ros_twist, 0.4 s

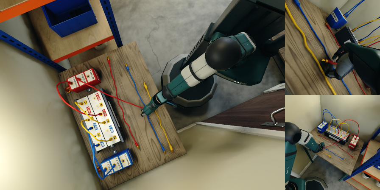R 477 -270 9, 2 -18 -98, 91 -40 9, 11, tips 17 28 107, 17 66 108, 7 43 74. Base. Camera 522 -269 1032, -11 -6 -99, -42 91 -1

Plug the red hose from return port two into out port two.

twist: {linear: {x: 0.002, y: -0.001, z: -0.014}, angular: {x: 0.00, y: 0.00, z: 0.00}}
gripper: {position: 0.011}
thumb: {thumb_x: 0.000, thumb_y: 0.000, thumb_z: 0.000}
index: {index_x: 0.000, index_y: 0.000, index_z: 0.000}
middle: {middle_x: 0.000, middle_y: 0.000, middle_z: 0.000}
cmd_vel: {linear: {x: 0.000, y: 0.000}, angular: {z: 0.000}}
